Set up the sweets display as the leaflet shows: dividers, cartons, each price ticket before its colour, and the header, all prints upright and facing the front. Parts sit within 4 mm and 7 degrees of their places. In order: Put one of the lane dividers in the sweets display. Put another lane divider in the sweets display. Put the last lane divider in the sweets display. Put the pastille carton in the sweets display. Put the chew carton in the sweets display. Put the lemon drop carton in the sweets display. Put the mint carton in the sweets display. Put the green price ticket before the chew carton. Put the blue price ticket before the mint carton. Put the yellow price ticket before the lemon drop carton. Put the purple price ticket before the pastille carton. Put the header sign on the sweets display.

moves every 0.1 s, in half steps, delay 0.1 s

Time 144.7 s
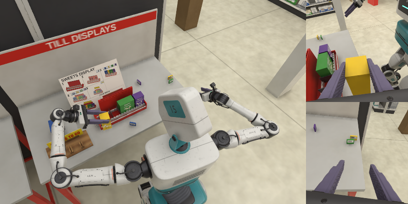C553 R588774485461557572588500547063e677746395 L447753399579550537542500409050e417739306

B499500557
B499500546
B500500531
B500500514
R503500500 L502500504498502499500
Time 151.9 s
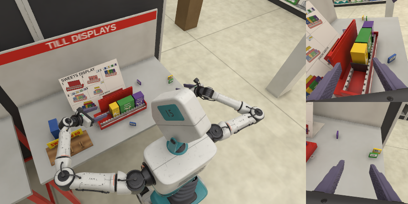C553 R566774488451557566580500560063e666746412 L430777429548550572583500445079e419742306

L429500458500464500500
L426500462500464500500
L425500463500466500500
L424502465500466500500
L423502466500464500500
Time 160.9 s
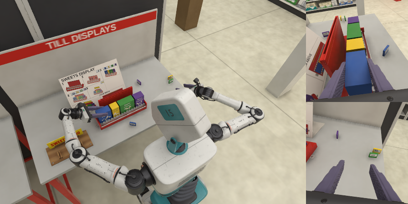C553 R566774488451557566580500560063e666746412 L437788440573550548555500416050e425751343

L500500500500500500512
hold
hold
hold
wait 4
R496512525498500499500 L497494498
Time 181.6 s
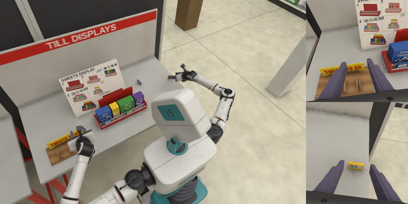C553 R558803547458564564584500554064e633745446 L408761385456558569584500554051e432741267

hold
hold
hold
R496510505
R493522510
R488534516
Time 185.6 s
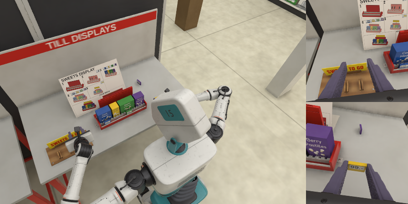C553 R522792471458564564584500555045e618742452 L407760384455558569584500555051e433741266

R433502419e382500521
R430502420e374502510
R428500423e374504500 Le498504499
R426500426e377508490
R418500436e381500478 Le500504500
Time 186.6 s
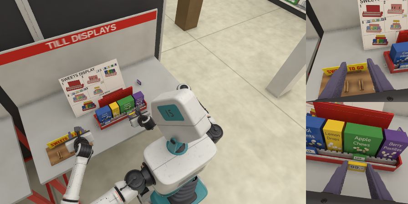C553 R479792437459564565584499554045e560739446 L407760384455557568584500555051e433742266

R412512501
R430522510
R457524517
R480520517
R494512511
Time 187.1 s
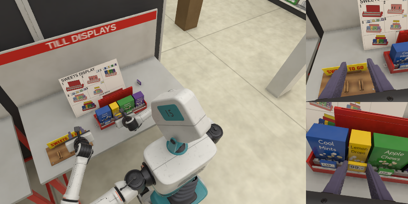C553 R458797438459565564584500554045e547743437 L407760384455557569584500555051e433742266

R499504504
hold
hold
R500502500
R500506500
R499510502
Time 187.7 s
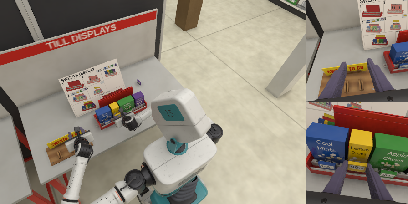C553 R457798438458564564584500555045e547744437 L407760384455557569584500555051e433742266

R499510502
R499510502
R499510502
R499510502
R498508503
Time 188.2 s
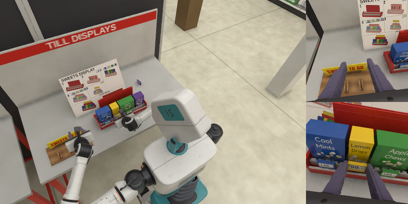C553 R457801439458564564584500555045e547745437 L407760384455557569584500555051e433742266

R498506503
R499508502
R499510502
R499512502
R499512502
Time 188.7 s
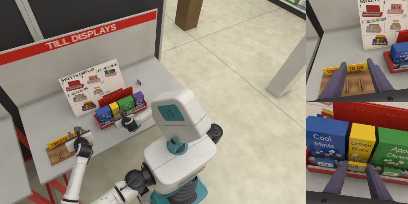C553 R457803439458564564584500555045e547747437 L407760384455557569584500555051e433742266

R499510502
hold
hold
R499502502500500500510
R499502502500500500506
hold
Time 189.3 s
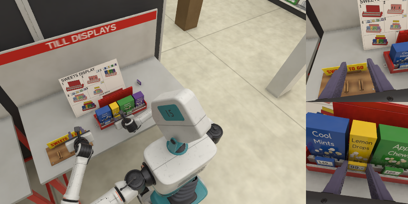C553 R457805439458564564584500555045e547747436 L407760384455557569584500555051e433742266

hold
hold
hold
R505488494
R511474488
R528458486500504500500
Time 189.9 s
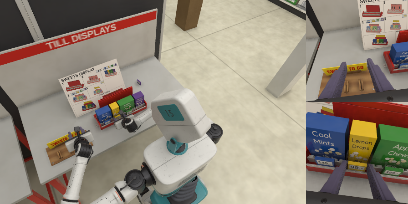C553 R457803438458564564584500555051e547746437 L407760384455557569584500555051e433742266

R550448490498510499513
R577458508492520497500e529472522
R597476528489530494500e538474526
R605484537489536494500e541460526 Le501500498
R606484535489538494500e544436521
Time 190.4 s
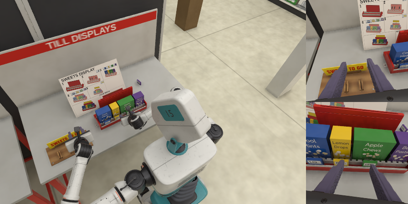C553 R476793440471569566592501540064e556738443 L407760384455557569584500555051e433742266

R607486538488538496500e550428517
R606490542486538495500e556434515
R605492547486538495500e567448518
R602494547487536498500e571460516
R599496552487536498500e574476518
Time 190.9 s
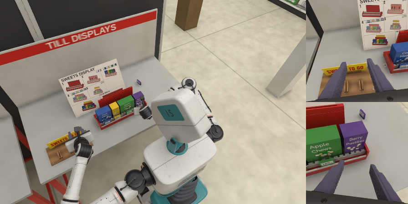C553 R505790452496577564600501506064e573722448 L407760384455557569584500555051e433742266

R596498555486538499500e576496520
R593502556487538500500e575504517
R591502556489536502500
R589502558489536502500
R589502558488536503500
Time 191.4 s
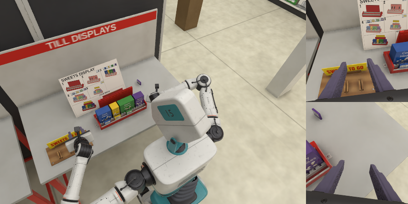C553 R529789465513584553597501475064e591722452 L407760384455557569584500555051e433742266

R591502556489536504500
R589502555489534504500
R588502556491534506500e566510492
R585500557491536506500e560508490
R583500560491536506500e550512490
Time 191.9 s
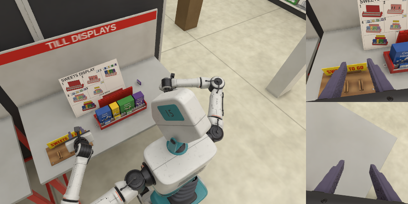C553 R556790483525590535581500441064e616726451 L407760384455557569584500555051e433742266

R580502563492536507500e543510490
R578502566493534510500
R574500568493534510500
R568502572494536508500
R563502575496536509500
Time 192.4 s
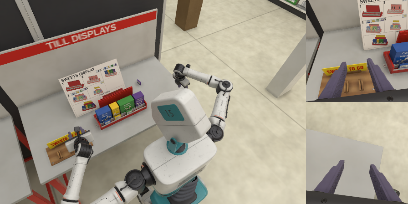C553 R576790499527595519558500419064e624729449 L407760384455557569584500555051e433742266

R560500580497534510500
R555500579497532510500
R547500568498528509500
R534500551501522506500
R515500529
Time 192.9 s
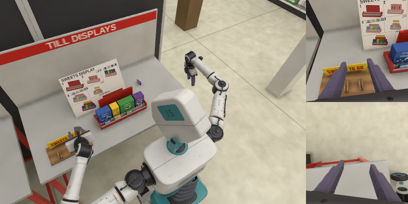C553 R594791521520598505527499404064e615731452 L407760384455557569584500555051e433742266

R502500511503502500500
hold
hold
hold
hold
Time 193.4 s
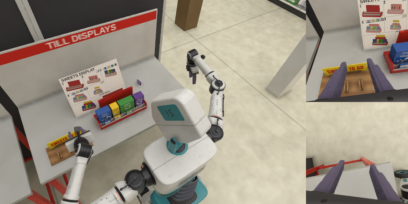C553 R595791523520598505524500403064e614732452 L407760384455557569584500555051e433742266

B504500502
B517500507
B530500513
B536501516
R497502500498500499500 B529501514
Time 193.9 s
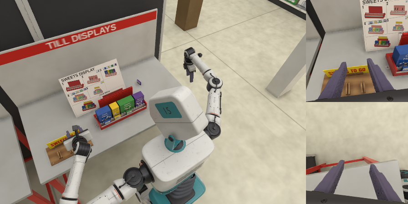C553 R585791532520598506527501404064e604732463 L401760388453557567582500557051e430742271

B514500508
B502500508
B498500519
L500500497 B498500534
R494500501 B500500548
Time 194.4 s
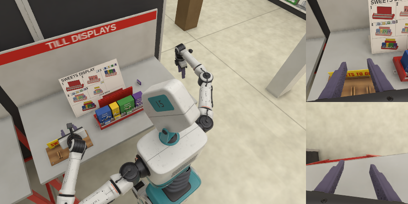C553 R570791538520598507533500406064e593732470 L395759383449557564579500562051e433742265

R496500499 L500500497 B500500558
R497500500 B500500565
B500500568
B501500569
R500500500 L500500500 B500500566
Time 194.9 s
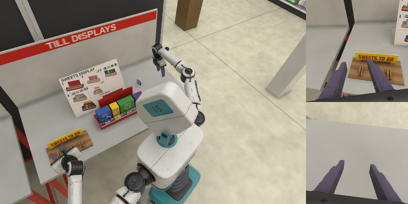C553 R528791539518598511552500415064e567732477 L391760350437557552564500577051e451742245

B500500559
B500500549
R502500501 B500500536
B500500522
R503500502 L500500503
